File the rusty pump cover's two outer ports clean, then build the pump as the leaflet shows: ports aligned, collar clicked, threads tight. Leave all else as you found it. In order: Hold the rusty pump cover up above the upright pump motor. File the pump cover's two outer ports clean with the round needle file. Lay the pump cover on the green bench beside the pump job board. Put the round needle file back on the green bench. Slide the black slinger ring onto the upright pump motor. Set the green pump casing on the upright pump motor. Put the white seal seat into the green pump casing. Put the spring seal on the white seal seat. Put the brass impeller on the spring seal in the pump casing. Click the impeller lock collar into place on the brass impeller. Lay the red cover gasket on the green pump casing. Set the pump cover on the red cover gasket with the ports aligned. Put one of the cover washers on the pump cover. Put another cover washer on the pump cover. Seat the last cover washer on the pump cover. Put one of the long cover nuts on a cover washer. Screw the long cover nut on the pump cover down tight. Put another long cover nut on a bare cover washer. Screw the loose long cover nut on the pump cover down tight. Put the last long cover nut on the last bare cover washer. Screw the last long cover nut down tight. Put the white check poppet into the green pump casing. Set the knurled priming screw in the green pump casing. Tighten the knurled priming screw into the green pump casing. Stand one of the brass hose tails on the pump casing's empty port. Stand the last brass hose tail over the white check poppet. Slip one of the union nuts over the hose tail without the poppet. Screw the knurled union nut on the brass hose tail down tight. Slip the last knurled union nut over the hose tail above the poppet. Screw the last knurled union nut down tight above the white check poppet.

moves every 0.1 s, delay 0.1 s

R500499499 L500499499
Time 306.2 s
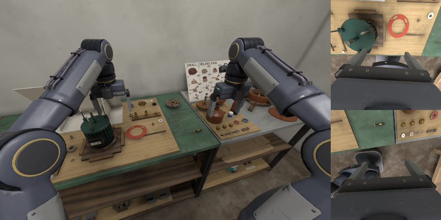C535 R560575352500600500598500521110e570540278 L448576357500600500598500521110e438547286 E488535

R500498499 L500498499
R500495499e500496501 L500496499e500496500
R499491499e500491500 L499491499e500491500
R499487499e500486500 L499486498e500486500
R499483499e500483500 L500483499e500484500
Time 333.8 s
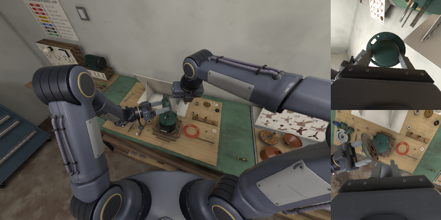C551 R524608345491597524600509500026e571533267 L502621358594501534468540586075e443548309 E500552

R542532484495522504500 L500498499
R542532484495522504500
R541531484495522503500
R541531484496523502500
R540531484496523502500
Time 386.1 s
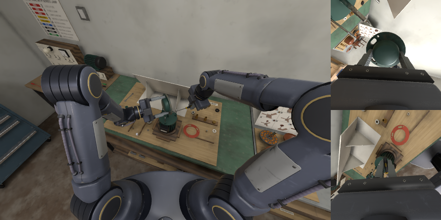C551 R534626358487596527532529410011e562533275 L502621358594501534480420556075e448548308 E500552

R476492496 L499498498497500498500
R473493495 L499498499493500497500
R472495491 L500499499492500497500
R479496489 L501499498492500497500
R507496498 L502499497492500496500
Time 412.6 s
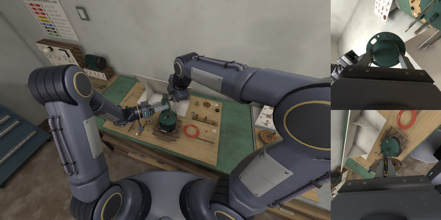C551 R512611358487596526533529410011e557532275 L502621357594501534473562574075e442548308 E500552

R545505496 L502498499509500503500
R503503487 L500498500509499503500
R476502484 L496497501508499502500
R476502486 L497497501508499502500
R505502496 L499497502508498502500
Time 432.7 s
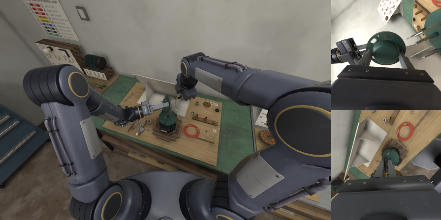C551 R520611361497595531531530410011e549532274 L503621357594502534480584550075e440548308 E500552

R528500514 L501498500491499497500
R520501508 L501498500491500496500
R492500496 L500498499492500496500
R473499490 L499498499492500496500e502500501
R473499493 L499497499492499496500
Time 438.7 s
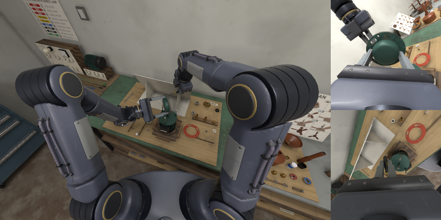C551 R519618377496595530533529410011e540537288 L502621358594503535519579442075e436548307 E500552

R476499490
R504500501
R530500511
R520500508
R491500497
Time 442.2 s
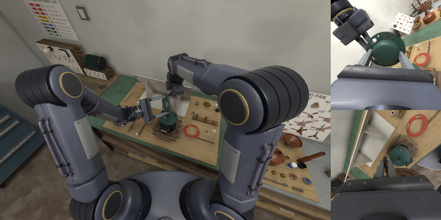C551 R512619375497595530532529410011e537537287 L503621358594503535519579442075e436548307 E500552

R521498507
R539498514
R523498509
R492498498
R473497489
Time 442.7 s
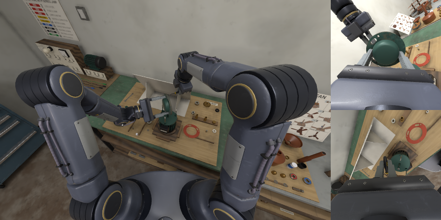C551 R519619378496595530533529410011e540537288 L502621358594503535519580442075e436548307 E500552

R476497489
R505498499
R530499510
R520498507
R491497497
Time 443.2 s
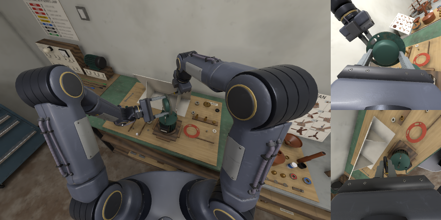C551 R521618378496595530533529410011e542537289 L503621358594503534518579442075e436548307 E500552

R473497489
R476498489
R505499500
R530500510
R519500507
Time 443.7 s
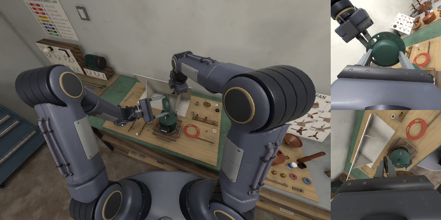C551 R520618378497595530533529410011e542537288 L503621358594503534518579442075e437548307 E500552

R491499498
R473499490
R476500489
R505501500
R530501510
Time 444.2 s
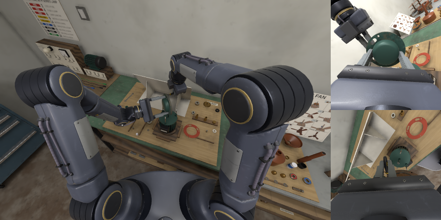C551 R518618377497595530533529410011e540537288 L503621358594503534518579442075e437548307 E500552

R520500508
R490499498
R472499490
R476500489
R504501499
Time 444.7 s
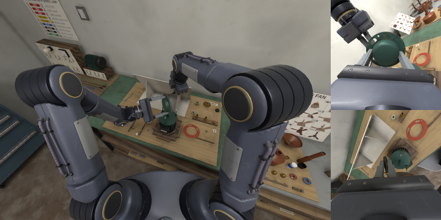C551 R514619376497595530533529410011e539537288 L503621358594503535519580442075e437548307 E500552

R529501510
R519500507
R491499498
R472499490
R475500489
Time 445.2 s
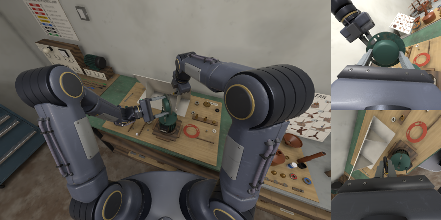C551 R516619377497595530533529410011e540537288 L502621358594503535519580442075e436548307 E500552

R504500499
R530500510
R519500508
R490500498
R472499490
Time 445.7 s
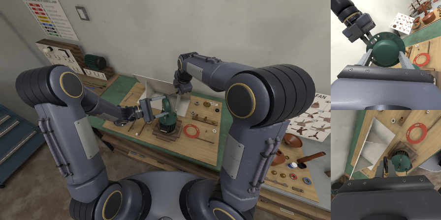C551 R519620378496595530533529410011e540537289 L502621358594503535518580442075e436548307 E500552

R472499488
R483500492
R494500496
hold
hold
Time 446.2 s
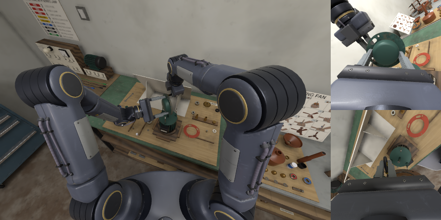C551 R512620375497595530532529410011e538537288 L503621358594503535518580442075e436548307 E500552

R511498501
R524497503
R539497507
R547499509
R549504507499501500500
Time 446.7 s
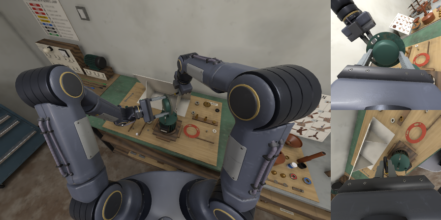C551 R529620379496595530532530410011e545537289 L503621357594504534518579442075e436548307 E500552

R547511500499503500500
R543519487498505501500
R539526475497507502500
R536528469496508502500
R535529468496508501500
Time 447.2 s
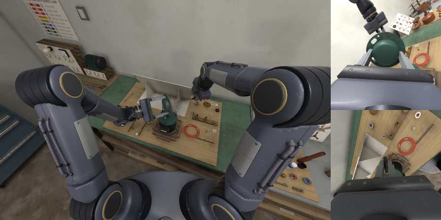C551 R548631371497596526522526406011e555536287 L503621357594503534518580442075e436548307 E500552

R536530469496509501500
R537530468496509501500
R535529469496508501500
R535529469496508501500
R535529469496508501500
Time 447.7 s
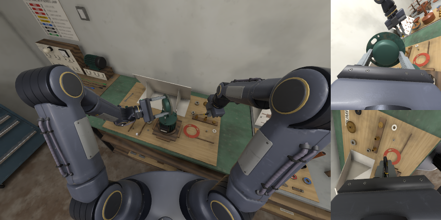C551 R567647355498598519507520402011e562536286 L503621358594504534518580442075e436548307 E500552

R536529468496509501500
R536529469496509501500
R536529469496508501500
R536529469496508500500
R535529469496508500500
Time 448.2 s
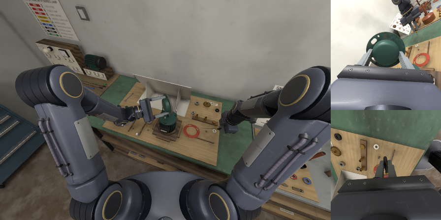C551 R586663339499599512491512401011e570540291 L503621358594504534518580442075e436548307 E500552

R535529469496508500500
R536530468496509500500
R535529469497509500500
R535529469497508500500
R535528470496508500500
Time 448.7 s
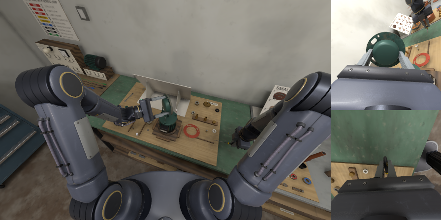C551 R605679322499600506476505403011e584548297 L503621358594504534518580442075e436548307 E500552

R534528470496508500500
R530525474497507499500
R524522478498506499500
R515519485499504499500
R508517492
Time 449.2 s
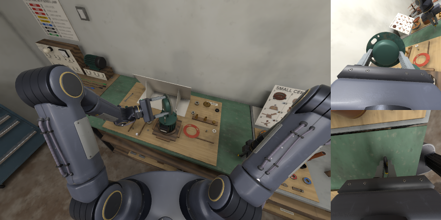C551 R619693310500600500464500407011e598559299 L503621358594504534518580442075e436548307 E500552

R503512497500501500500
R501508498
R499506499500500500500
R499505499
hold
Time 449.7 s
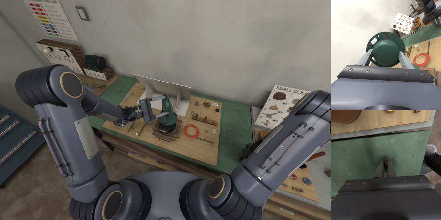C551 R620698309500600500464500407011e601564301 L503621358594504534518580442075e436548307 E500552

hold
R499500499500500500513 L499498499516500505500
L499498499532501511500
L499498499540501514500e507500502
L500498499540501514500
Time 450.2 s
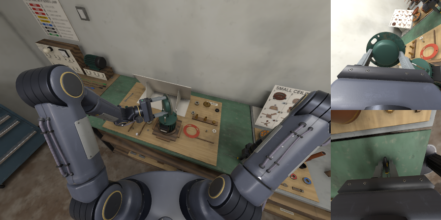C551 R620698309500600500464500407024e601564301 L502622358594503535503598483075e437548307 E500552

R500500500 L500498499539501514500
L499499499539501513500
L499498499539501513500
R499498499 L499498499539501514500e506500501
R498488500 L499498498540501514500
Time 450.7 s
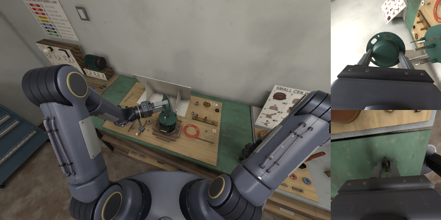C551 R620698310500600500464500407024e601564301 L502621358594503535480586546075e440548307 E500552

R495477500500501501517 L500498498539501513500
R480472504499505508500 L499498499539501513500
R464472509497510515500 L499498499539501514500e507500501
R454472512495513519500 L499499499539501514500
R450472513494514520500 L500499499537501513500
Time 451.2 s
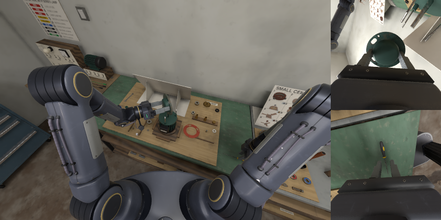C551 R607685313482598497453489412039e593555298 L503621358594502535466527590075e442548308 E500552

R450472512493514520500 L499498499523501508500
R449471513492514520500 L499498499509500503500
R451471513492513520500 L499498499
R451471513491512520500
R451470512490512520500
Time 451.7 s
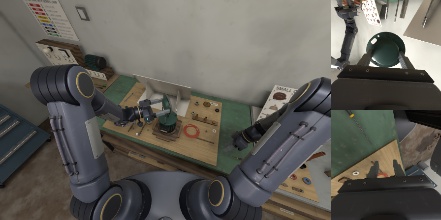C551 R581670320447585493443458430041e588551298 L503621358594502535465506594075e443548308 E500552

R450469513489511520500
R451469513488510520500
R451469513487510520500
R451469512486509519500
R452469512486508519500
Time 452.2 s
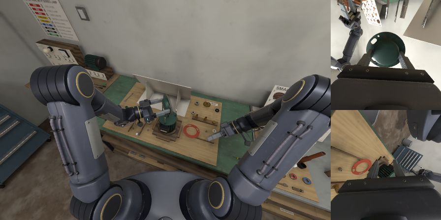C551 R555654328420558489452425454041e585551300 L503621358594502535465506594075e443548308 E500552

R453469513486507519500
R454469513485506519500
R454468513484505519500
R454468513484505519500
R458470512485504517500
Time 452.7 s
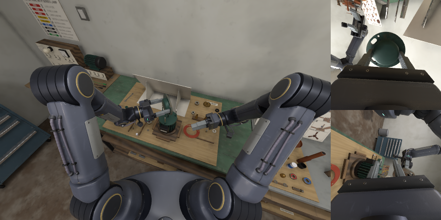C551 R531637335404524486479404483041e582554306 L503621358594502535465506594075e443547308 E500552

R460473510486502516500
R467482504491501511500
R474492496496501505500
R474496492499501502500
R473496492499501502500
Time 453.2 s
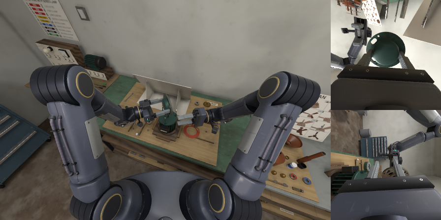C551 R513629337401505486495400497041e578556310 L503621358594502535465506594075e443547308 E500552

R472496492499500502500
R472497492498500501500
R471496491498500502500
R472496492
R477497493499500501500
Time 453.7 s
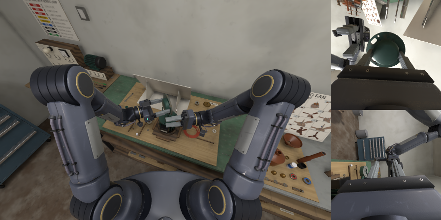C551 R497627333401501486499400501041e573555312 L503621358594502535465506594075e443547308 E500552

R483497494499500501500
R491498496
R497499498
hold
hold
R500490499
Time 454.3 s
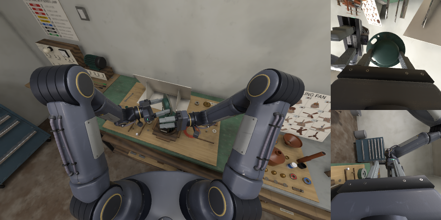C551 R494627332401500486499400501041e571555313 L503621358594502535465506594075e443547308 E500552

R500480499
R499473499
R499473499
R500476499
R500482499
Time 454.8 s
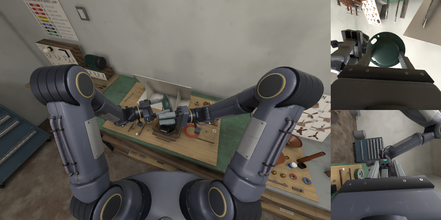C551 R494616332401501486499400501041e572548304 L503621358594502535465506594075e443548308 E500552

R500489499
hold
hold
hold
R512500503 L491499501501500503500
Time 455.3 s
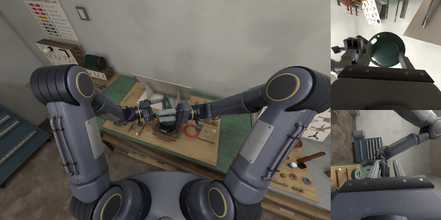C551 R494612332401500486499400501041e572547302 L502622358594503535465506594075e443547308 E500552

R525500508 L481501503502501507500
R537499512 L472504506503501511500
R544499514502500500519e510504499 L465507509503501514500e495495491
R544501513510500496500 L458513511504501517500e496497495
R538502509518499493500 L454518511504502518500e495501500
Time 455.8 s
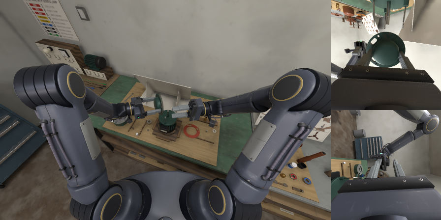C551 R513612339401503487497400496041e577547300 L487625362592522533467494594075e440545303 E500552

R534502505526497490500 L451524511504503519500e495505506
R532503504531495487500 L451527511503503519500e497509511
R532503503533493486500 L452527511503504518500e498510514
R532504503532492487500 L451527511503504518500e498512516
R533504503532490487500 L450528512503505519500e498514517
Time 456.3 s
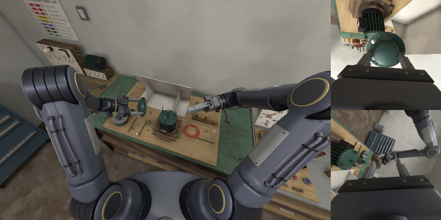C551 R532615342407535488479424439060e580543290 L458642369580553529480478595075e438549309 E500552

R532503503531488487500 L452528511503506519500e498516518
R533503503530485486500 L451528511502506519500e498518519
R533503503529484486500 L450527511502506518500e498520519
R533503503528482486500 L450526511501507518500
R533503503526481486500 L451526510501508518500
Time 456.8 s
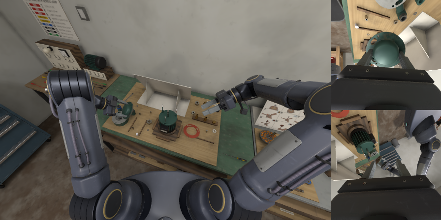C551 R549616344422561489487467406060e581540283 L434656375562575522500472596075e437559319 E500552

R534503503524479486500 L451526510501508518500
R534503503523478485500 L450526510500508517500
R534503503522477485500 L450525511499508517500e495530520
R534502503521475485500 L450524510499509517500e495532519
R534503504519474485500 L451524510499509517500
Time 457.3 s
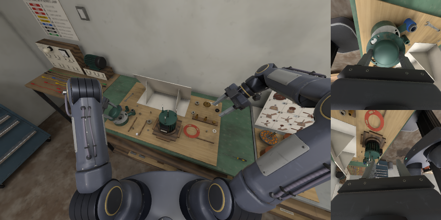C551 R567618346445583492525508404060e582539279 L408671381538592513524477594075e434574329 E500552

R535502503518473485500 L449525510498509517500
R535502503516472484500 L450525511497510517500
R536502503514471484500 L452525510497510516500
R536502504511470484500 L457523509497508514500
R535502504510471484500 L464520507498506512500
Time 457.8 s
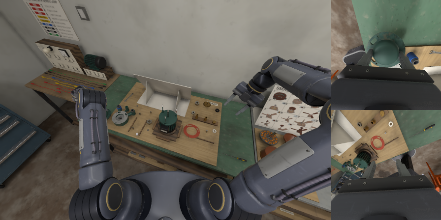C551 R586619348474597496573517434060e582539278 L382685387511599503544492589075e427594335 E500552

R533502503508472484500 L472515506498505509500
R529501502505475485500 L481510504498504507500
R523500501503480488500 L490504501
R518500501502485492500 L497500500
R510500500501492496500
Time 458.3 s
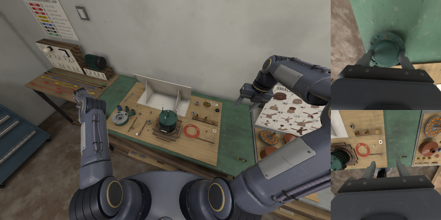C551 R600620350498600500596501471060e582539277 L373691389501600500550500586075e423603335 E500552

R503500499501497498500
hold
hold
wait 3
L501496499
hold
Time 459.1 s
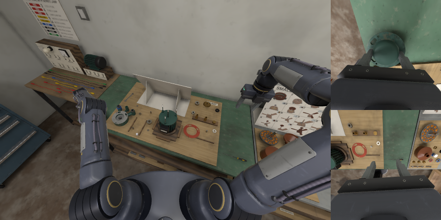C551 R600620350500600500597500474060e582539277 L373691389501600500550500587075e423603335 E500552

hold
hold
L500503499
L500508499
L500509499
L501505499
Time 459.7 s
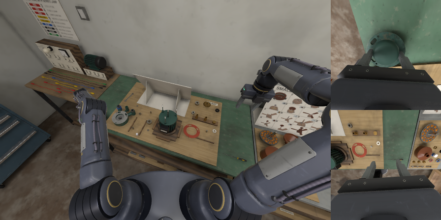C551 R600620350500600500597500474060e582539277 L373694389501600500550500587075e422605336 E500552

L501502499
L501502499
hold
hold
hold
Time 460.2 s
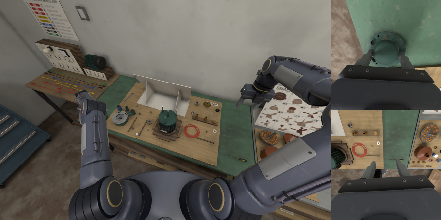C551 R600620350500600500597500474060e582539277 L373696389501600500550500587075e422606336 E500552

hold
L501499499
hold
hold
L500499499500501500500
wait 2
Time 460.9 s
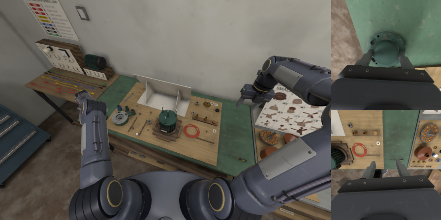C551 R600620350500600500597500474060e582539277 L373696389501600500551499586075e422606336 E500552

L501499498500500500517
hold
hold
hold
hold
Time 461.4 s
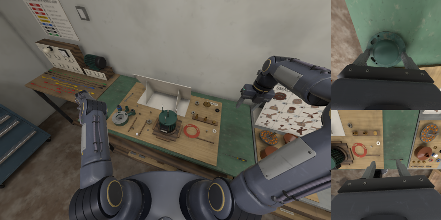C551 R600620350500600500597500474060e582539277 L373696389501600500551499586092e422606336 E500552

hold
L500497499
L500487499e504496501
L501474498
R501499499 L506464492500504500500
L512459483500509500500
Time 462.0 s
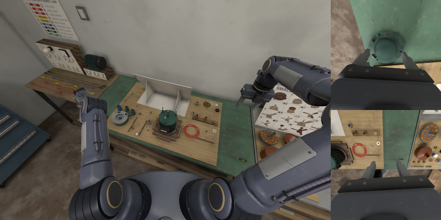C551 R601620350500600500597500474060e582539277 L375685387501600500554499584092e426599336 E500552

L516455478500513500500
L518454475500514500500
L519454473499515500500e523453485
L519455473499515500500e522456482
L519454473499515500500e520457478
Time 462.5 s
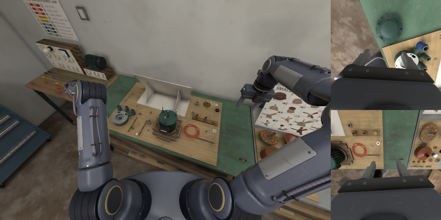C551 R600620350500600500597500474060e582539277 L383663375501600501572499569092e437572329 E500552

L518454473499515500500e517459475
L518454474499516500500e516461472
L518456474499515500500e514464469
L518455474499515500500e513466466
L518456474499515500500e511469464
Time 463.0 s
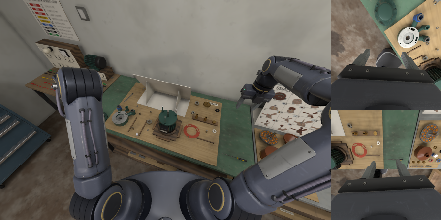C551 R600620350500600500597500474060e582539277 L393639362500600500589500546092e446551312 E500552

L517457475500514500500e509472463
L516460476500513499500e506476465
L512468481499511500500
L508477486499508500500
L504487493
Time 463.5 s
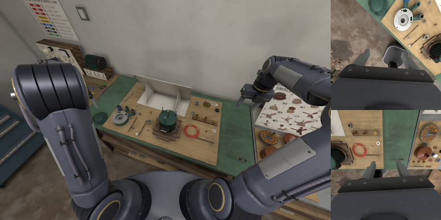C551 R600620351500600500597500474060e582539278 L401621352501600500596499526092e449539295 E500552

hold
L500499499
hold
hold
B500500506
B500500517
